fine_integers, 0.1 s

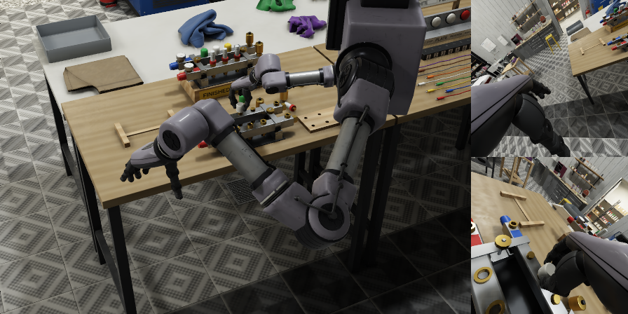R 386 -461 106, 3 0 -100, 86 -50 3, 22, tips 15 28 124, 22 65 126, 5 66 125, -12 43 56, -28 40 51. L 480 400 458, 0 0 -100, -82 57 0, 96, tips 15 12 123, 26 -105 124, 5 -106 125, -16 -106 122, -40 -102 103. Base. Camera 202 1417 1335, 8 -79 -61, -99 -10 -1
38551,-46099,10612,27065,15588,370,2232,1477,2795,12401,2206,6503,12555,500,6551,12494,-1176,4268,5577,-2768,3984,5100,48006,39971,45796,14500,-27834,34,9600,1504,1201,12308,2592,-10544,12443,500,-10620,12530,-1612,-10634,12168,-3973,-10203,10318,0,0,0

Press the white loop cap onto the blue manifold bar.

38571,-46097,10413,27019,15561,544,780,1698,4730,11803,2107,5465,12253,500,5705,12175,-1161,4243,5606,-2727,3916,5161,48009,39986,45806,14502,-27836,31,9600,1500,1195,12310,2592,-10540,12445,500,-10616,12531,-1612,-10633,12168,-3972,-10201,10319,-4,-10,-2
